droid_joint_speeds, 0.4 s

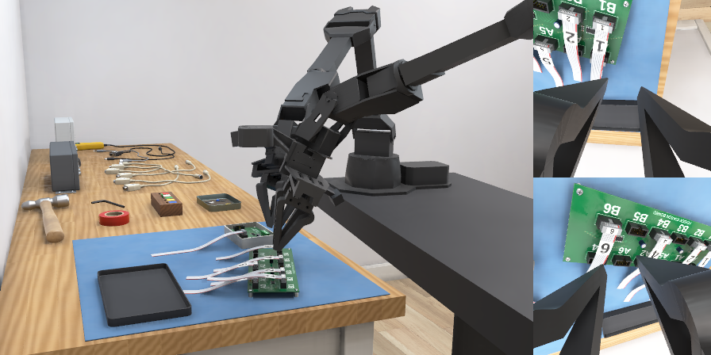R joints 48 23 99 1 32 26, 402 -81 70, 29 34 -90, -41 89 20, 24. L joints 51 28 86 -21 49 50, 438 91 90, 41 -8 -91, 20 98 1, 24. Camera 622 851 331, -21 -96 -19, -98 22 0

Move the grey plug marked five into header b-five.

[-0.25, -0.01, 0.05, 1.10, -0.06, -1.70, 0.63, 0.09, 0.30, -0.50, 0.02, 0.18, 0.02, 0.64]
